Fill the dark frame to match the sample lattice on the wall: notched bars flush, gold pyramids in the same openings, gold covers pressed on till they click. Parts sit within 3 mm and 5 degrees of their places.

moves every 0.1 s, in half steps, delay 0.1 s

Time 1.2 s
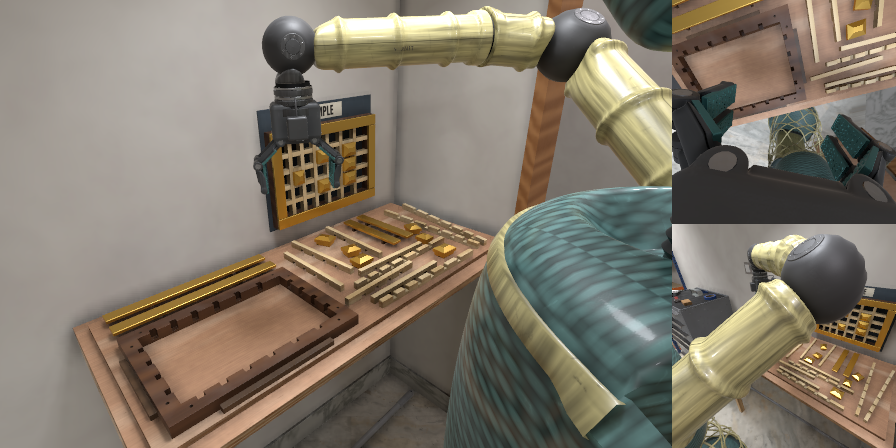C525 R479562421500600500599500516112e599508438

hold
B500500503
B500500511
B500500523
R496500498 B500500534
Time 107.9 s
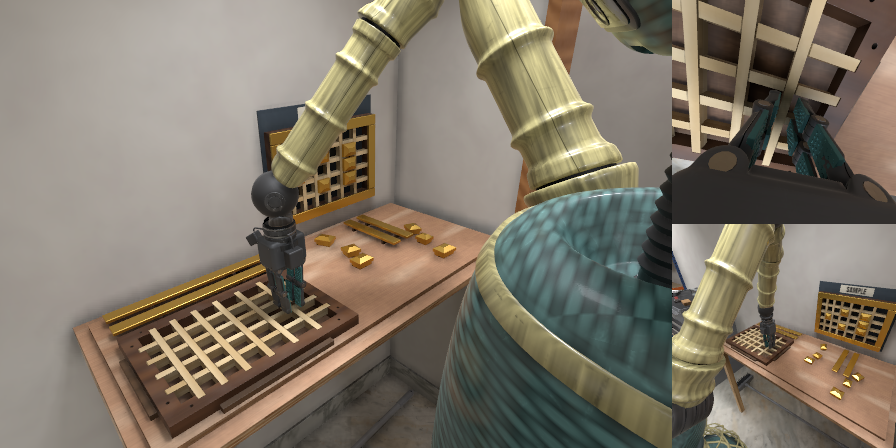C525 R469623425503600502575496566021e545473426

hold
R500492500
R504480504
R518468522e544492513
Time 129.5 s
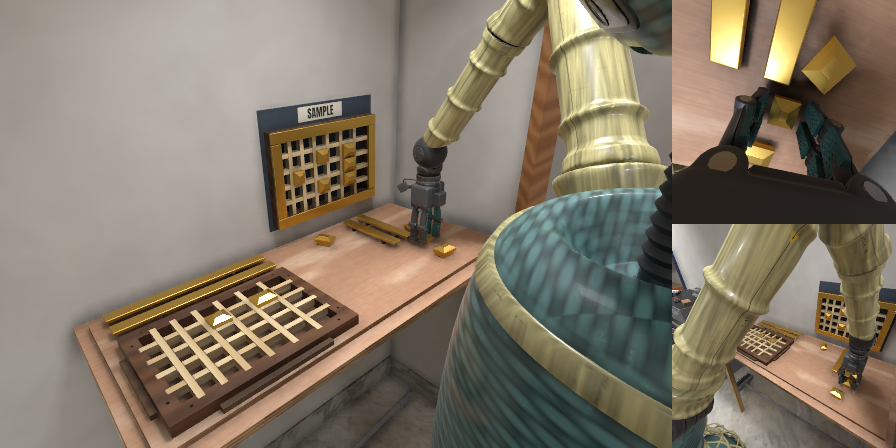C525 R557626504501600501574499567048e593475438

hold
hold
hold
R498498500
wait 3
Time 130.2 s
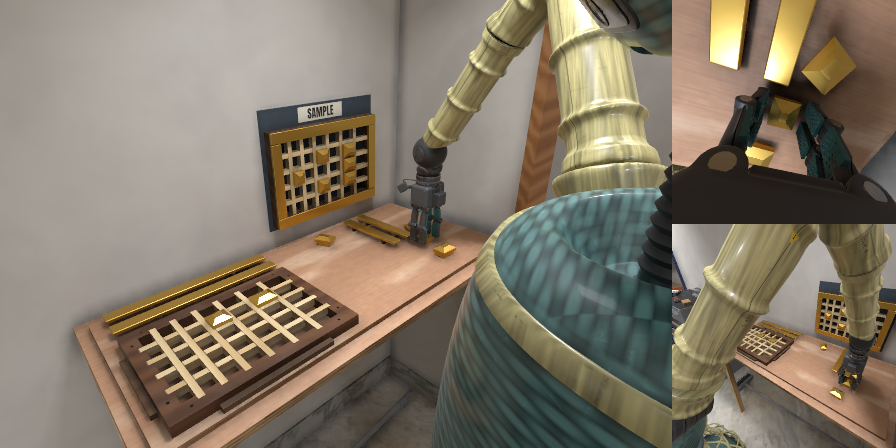C525 R557626504501600501574499567048e593475438

R500498498500502500460
R500498498500502500460
R500498500500500500460
R500500500500498500467
hold
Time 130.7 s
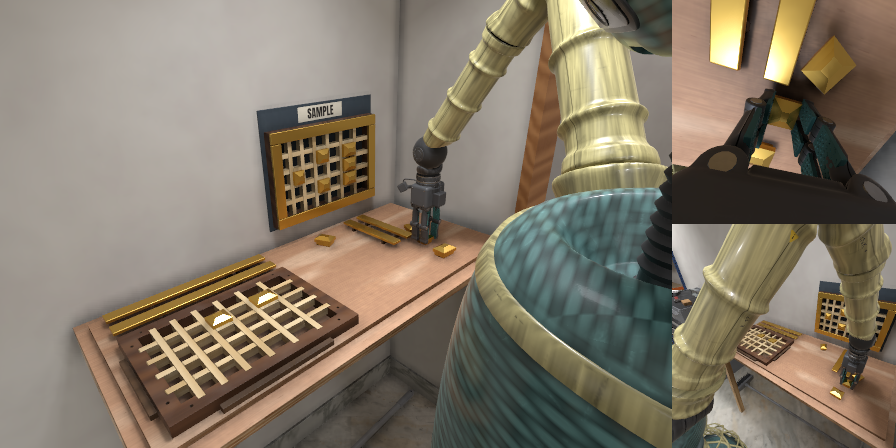C525 R557626504501600501574499567033e593474438

hold
R498494498
R498482498
R500466498
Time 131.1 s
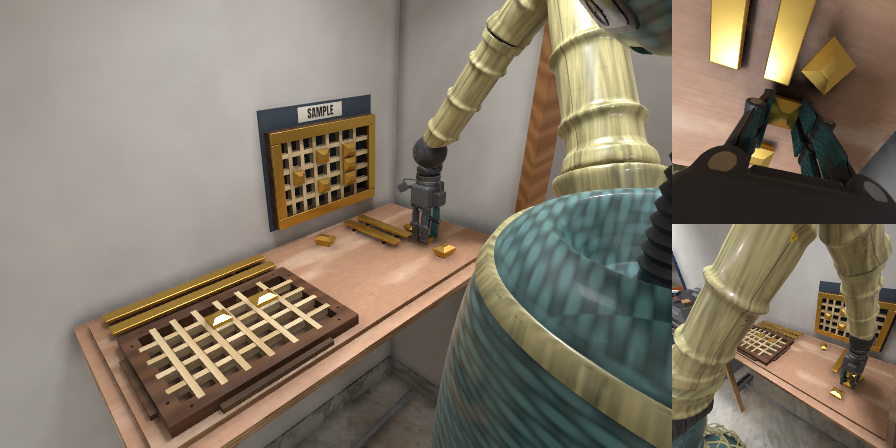C525 R557625504501600501574499567033e594474437

R500454498
R486448488
R466444469
R441456447
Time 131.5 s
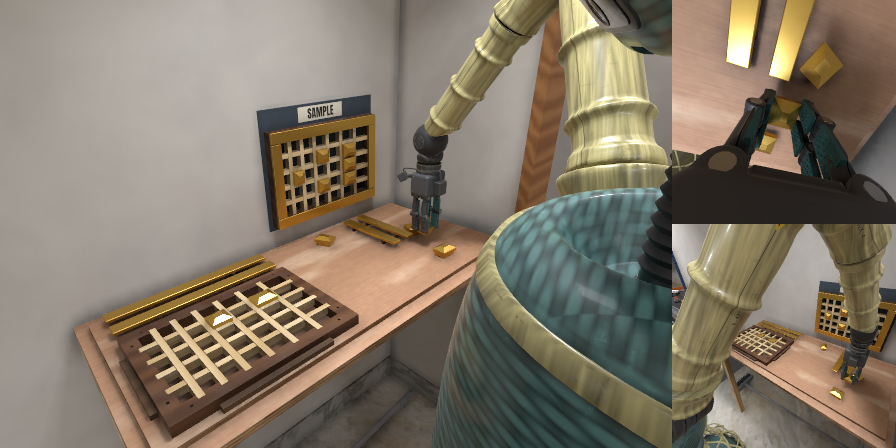C525 R555615502501600501574499567033e594468429

R421476429e455472461
R409492419e443478467
R409498419498502500500e441482467
R409500419e441486467
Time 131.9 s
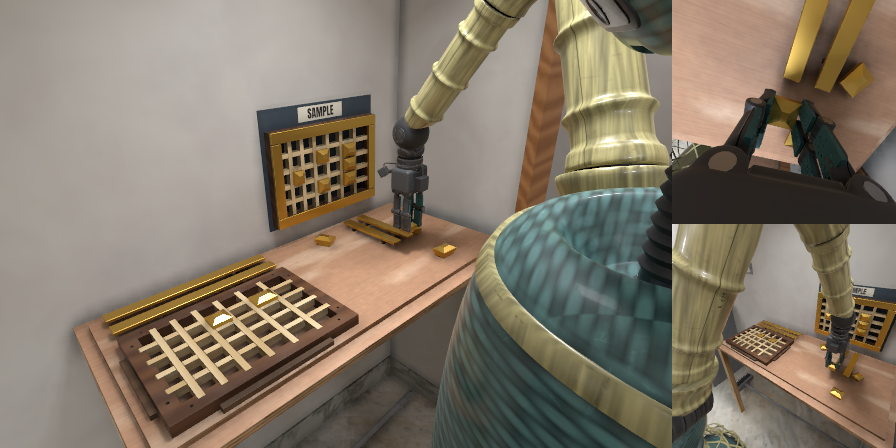C525 R539610489502600501574498567033e585463422

R407500417e439486467
R409500417e441488467
R405500417
R407500417
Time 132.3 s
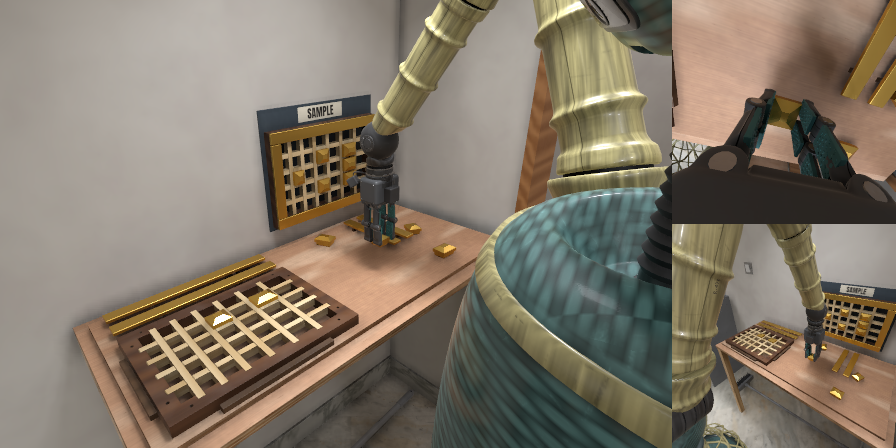C525 R517611469502600501575498567033e566460411

R407498417
R407498417
R407500419
R405500419
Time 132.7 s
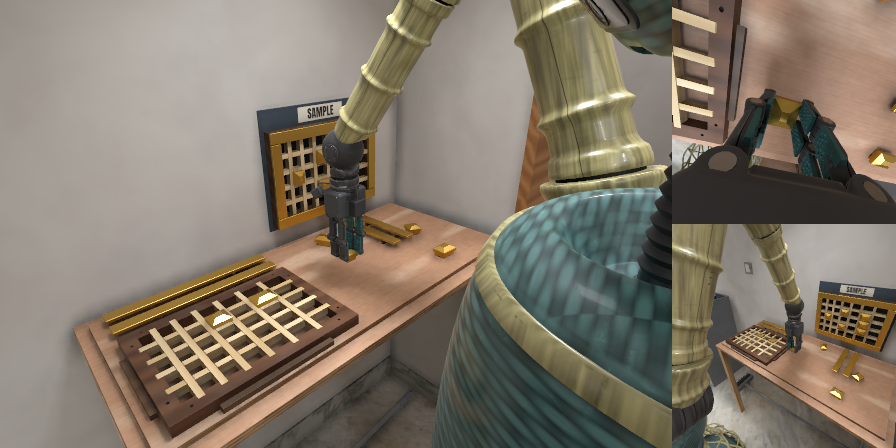C525 R496611451502600501575498567033e551459401

R405500417
R407498417
R409498419
R407500419
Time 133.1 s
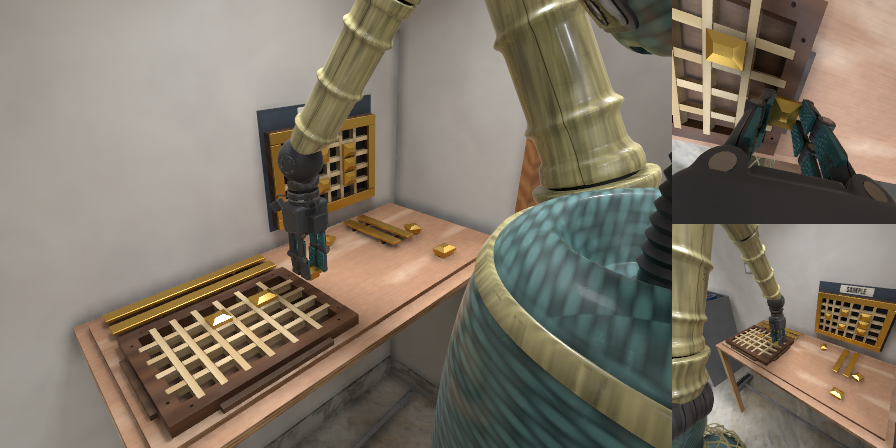C525 R476611433502600501574497567033e537460390

R405500419e449512461
R405498419e451514461
R405498417e447516455
R407500419500502502500e447518453
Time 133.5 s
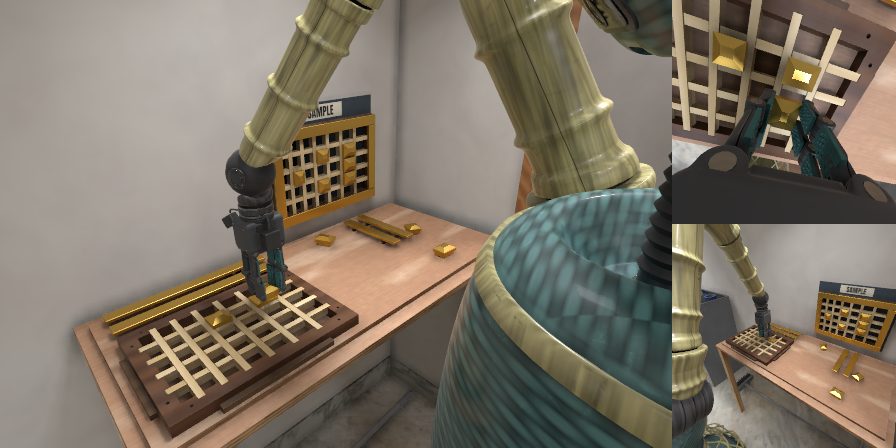C525 R457611418502600501575498567033e528462382

R407500421e449520453
R409500421e456522473
R413502425e462524497
R431512443e468524516
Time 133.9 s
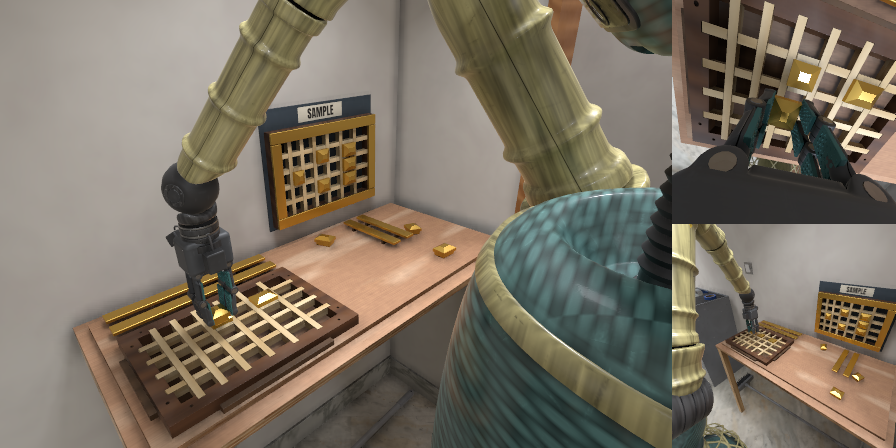C525 R437611399502600502575497566033e516467372

R455528463e468524520
R476532480e474520512
R490526494e482512506
R496516498e490506504
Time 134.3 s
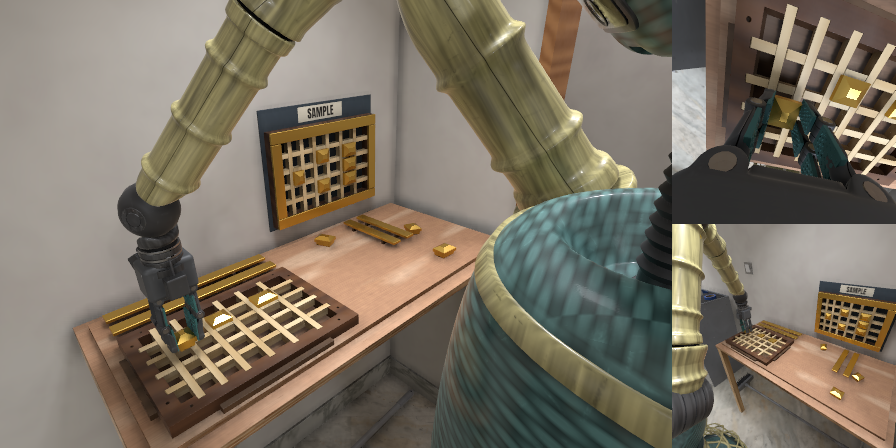C525 R426617390502600501575498566033e508473375

R498508500e496504502
R500504502e498502500
hold
hold
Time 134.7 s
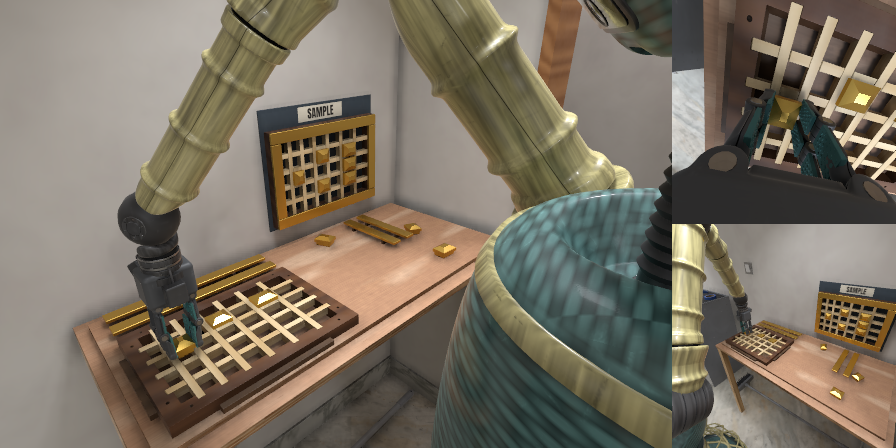C525 R426619390501600501575498566033e507474375

hold
hold
hold
R502500500
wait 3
R502504500500500502500
R502508500
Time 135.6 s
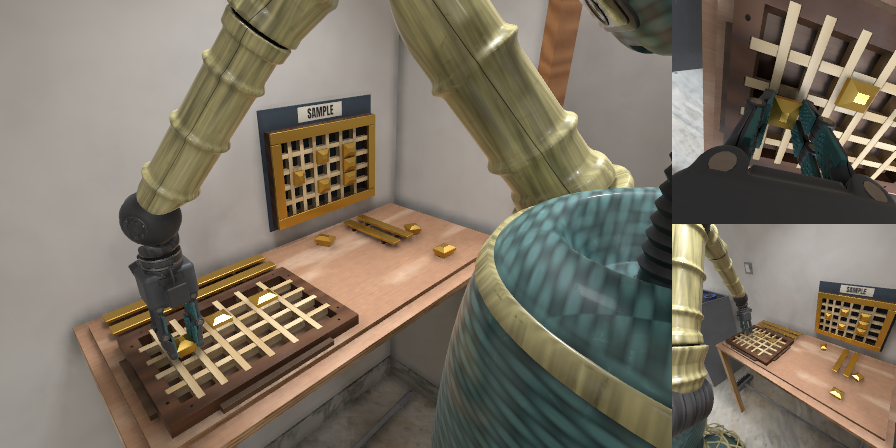C525 R426619390501600501575498566033e507474375

R502510500
R500510498
R500512498
R500514500
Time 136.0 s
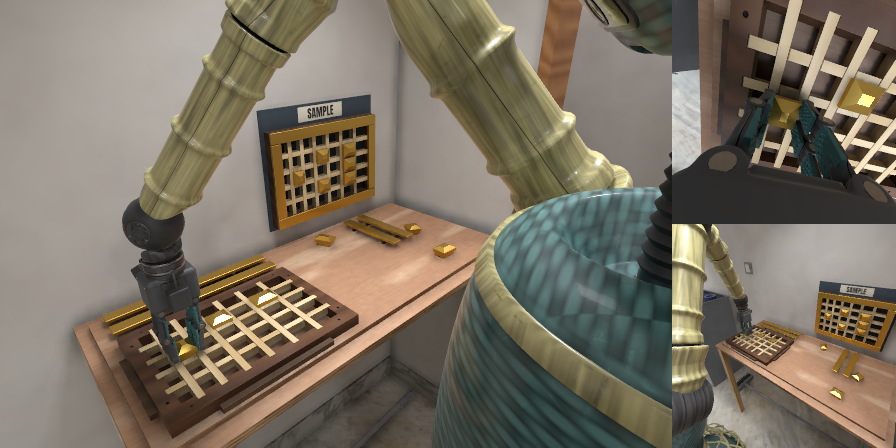C525 R426622390500600501575499566033e506475375

R500512500
R500508500
hold
hold
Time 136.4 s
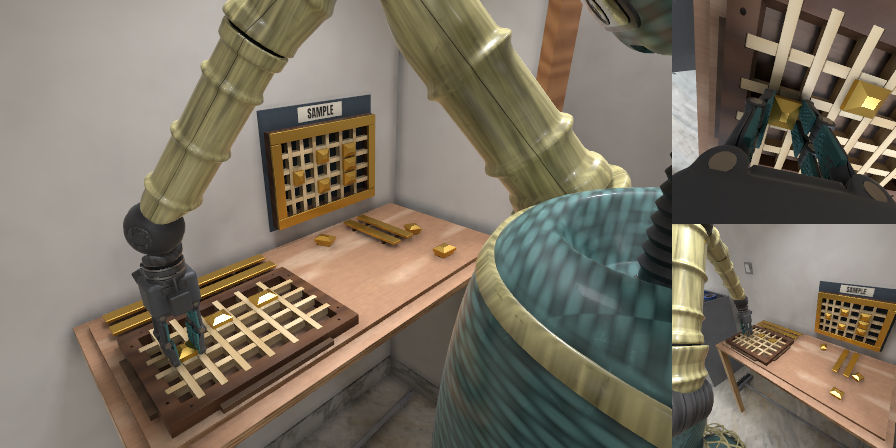C525 R426623390500600501575499566033e505475376

R502504500500498500510
R502502500
hold
hold
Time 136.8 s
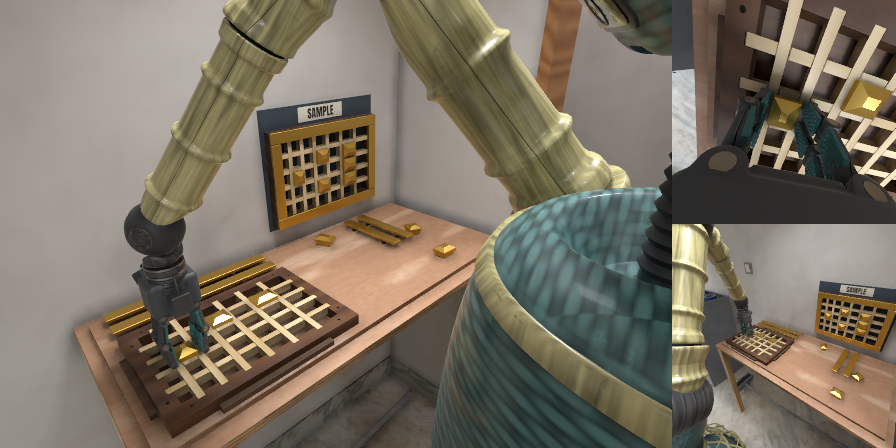C525 R426624390501600501574499567043e505475376

hold
hold
R500488500
R504476502
R522462514
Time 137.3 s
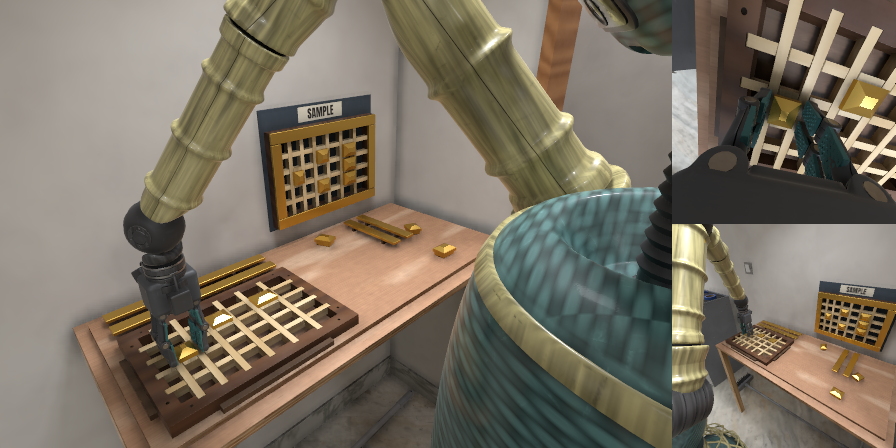C525 R426622390500600501574499567043e506475376

R542456527500502500521
R567466547
R587484561
R595496565
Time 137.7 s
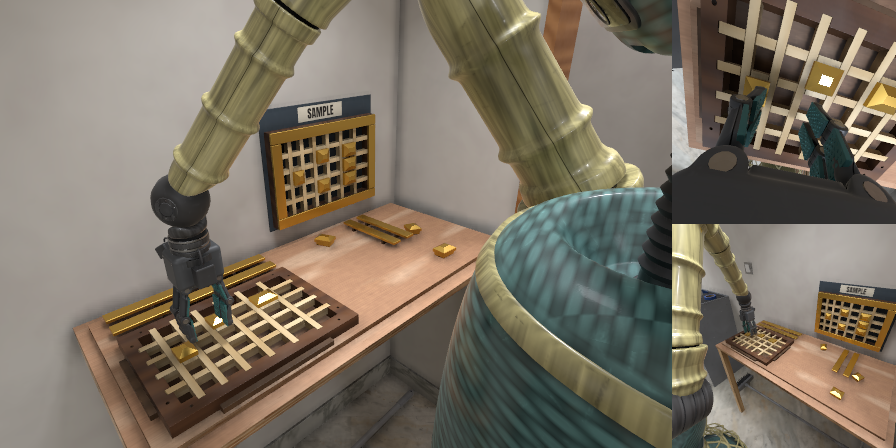C525 R441614400500600501575499566064e519467380

R599498567
R601500568500502498500
R601500568
R599500569500502498500
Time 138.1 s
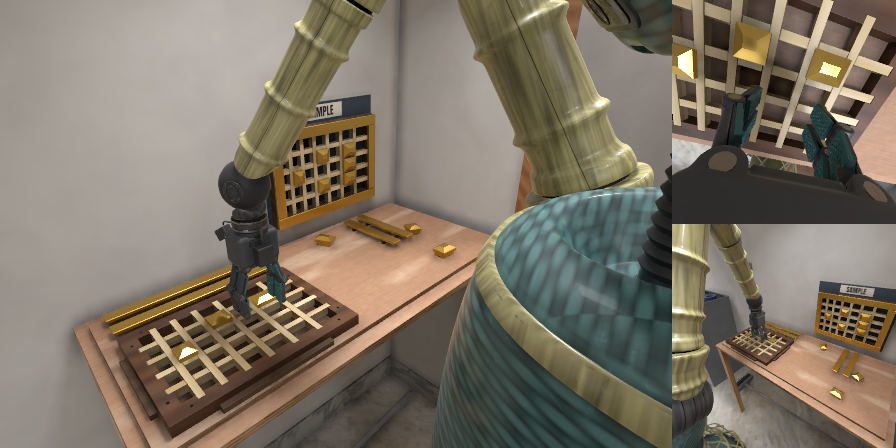C525 R460614413500600501576499565064e530463388

R599498567
R601500566
R599500569502502500500e569490537
R599500569e571492537
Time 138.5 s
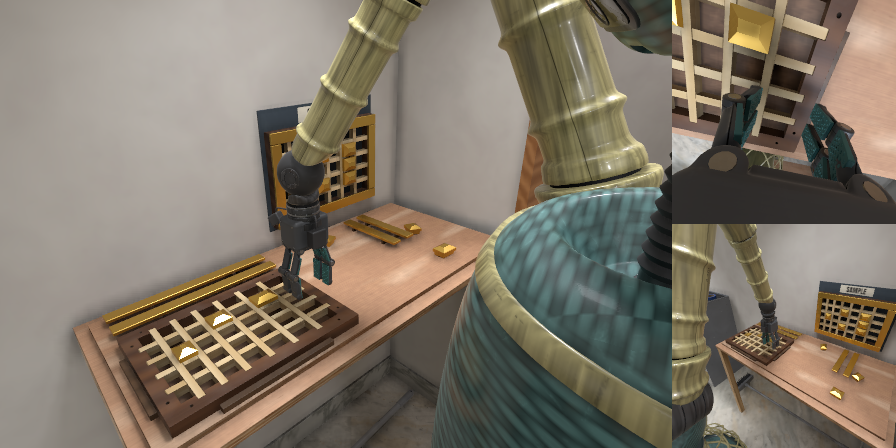C525 R483614428500600500576500565064e545459397

R599498569502502498500
R601500570
R599500569
R599500569500502498500
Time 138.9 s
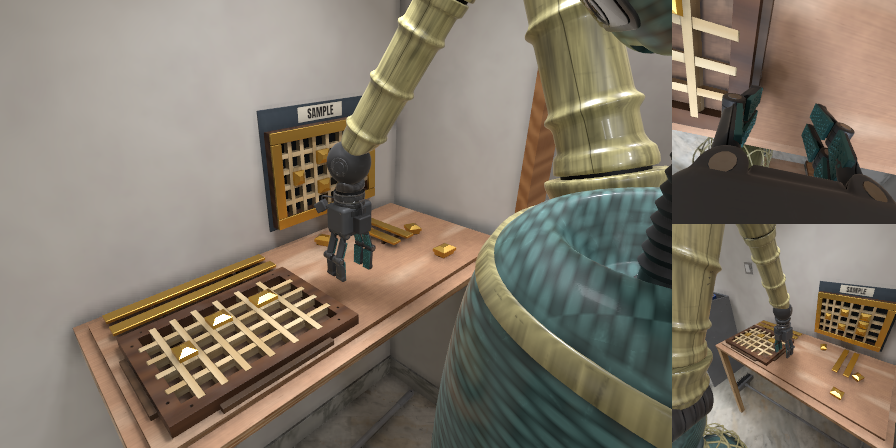C525 R508614445500600500577500564064e566458407

R599498571
R599498571502502498500
R599498571e570506521
R601498570e566508517
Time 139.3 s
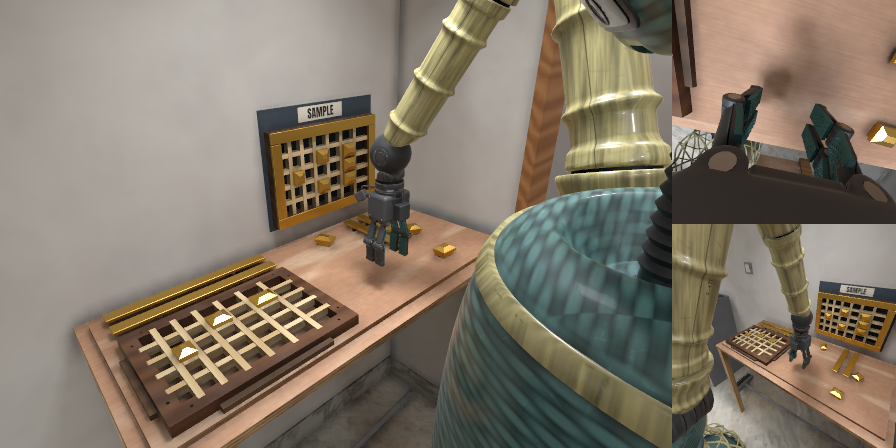C525 R530614460500600500578500563064e584459413

R601500570502502498500e534502503
R599498573e506498494
R597496571502502496500e496498496
R593498567e500502504
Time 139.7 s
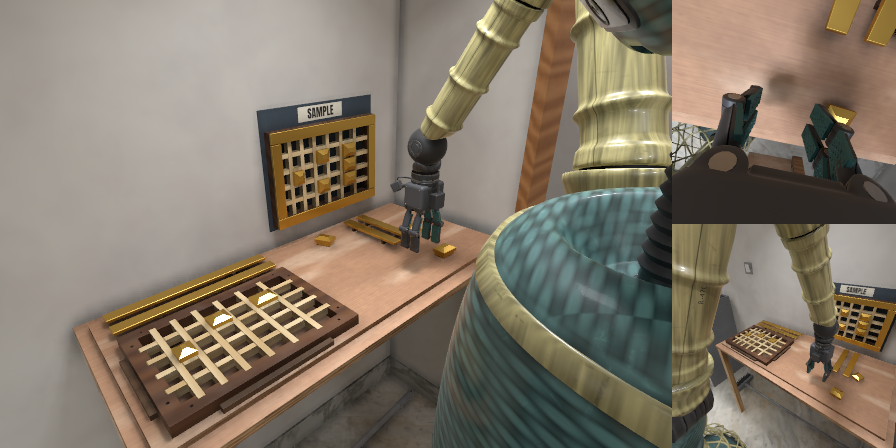C525 R550614473500600500578500562064e590460414

R585504559e500506512
R561516545e486508518
R536526527e470512524
R516526514e472510520
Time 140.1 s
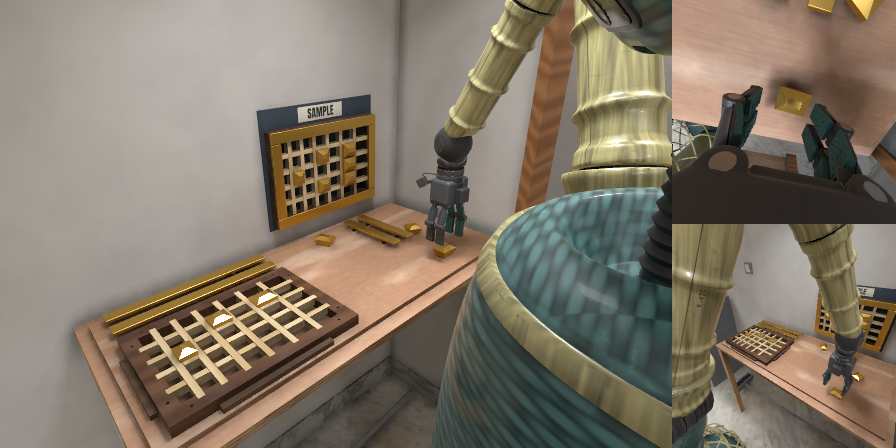C525 R566617484500600500579500562064e590462419

R504518506
R502510502
R500506500
hold
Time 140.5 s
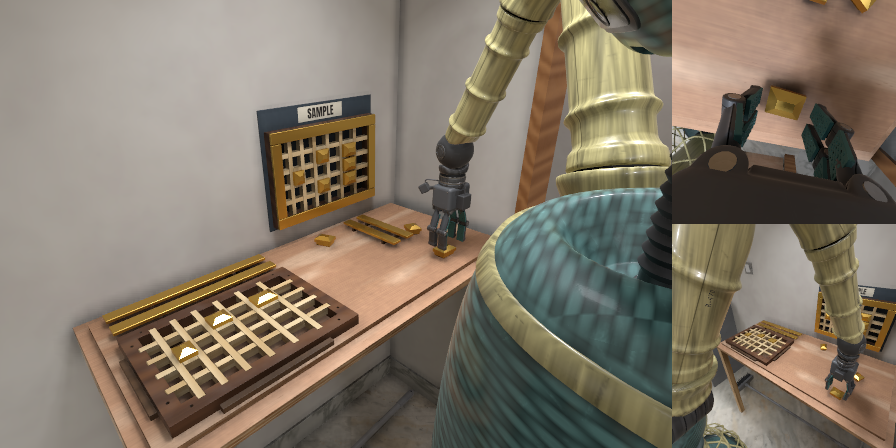C525 R567621485501600500579499562064e588463421

R498500500
hold
hold
R500508500
R500516500
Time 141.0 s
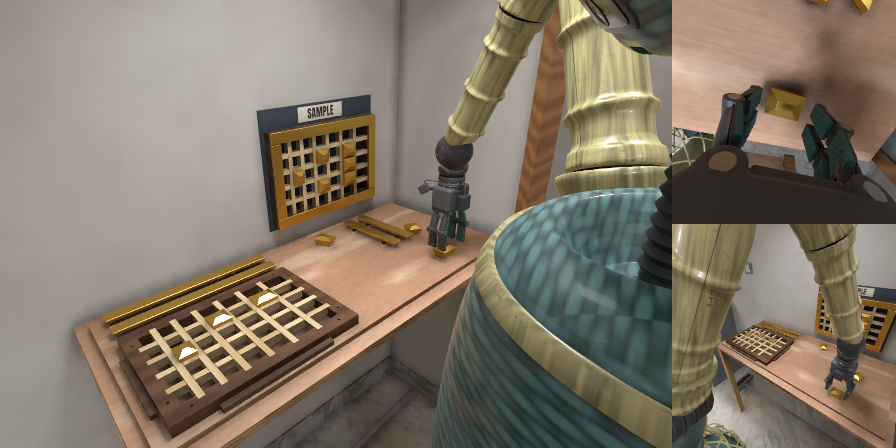C525 R567621485501600500579499562064e587464422

R500520500
R500518500500502500500
R500512498
R500508498
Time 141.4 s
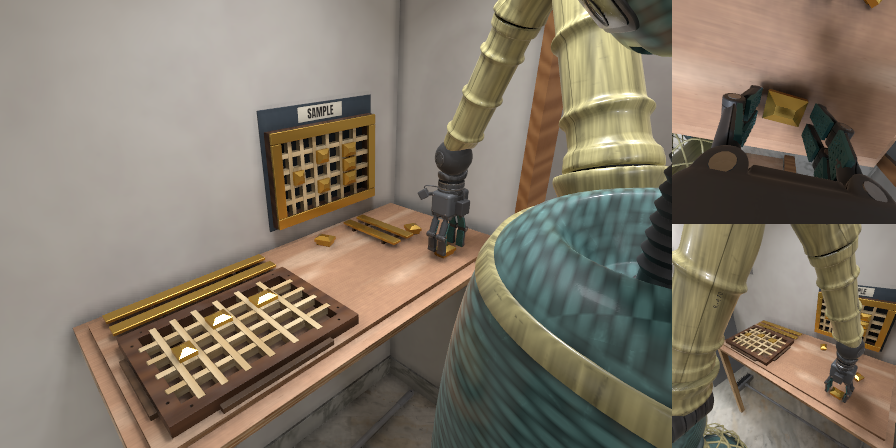C525 R567625485501600500579499561064e586465424

hold
hold
hold
R500498500500500500460
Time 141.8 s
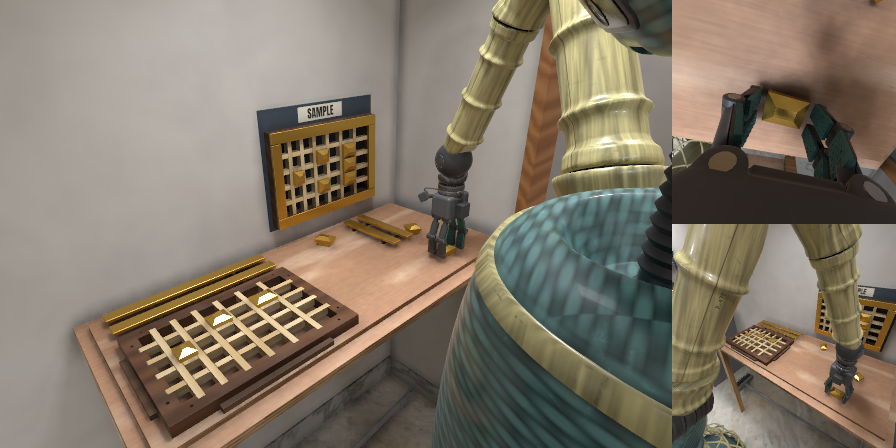C525 R567626485501600500579499561064e586466425

R500500500500500500460
R500500500500500500460
R500500500500500500460
R500500500502500500490
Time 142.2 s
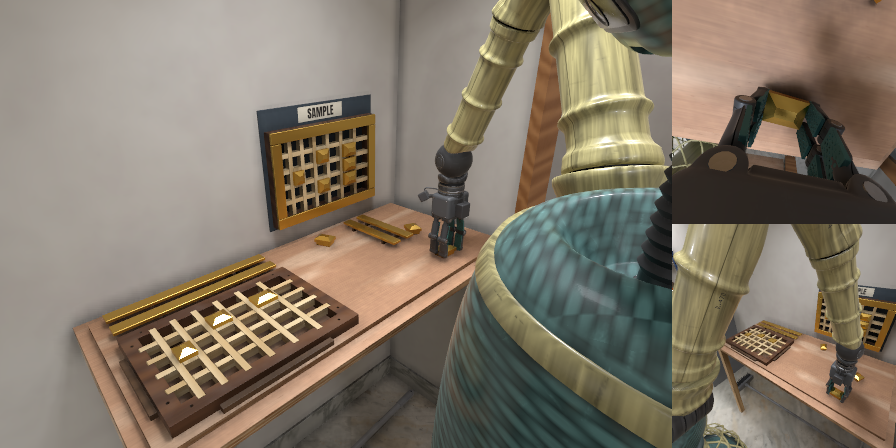C525 R567626485501600500579499561049e586466425

R500500498502500500490
R500492498500500500490
R500482498
R498466500
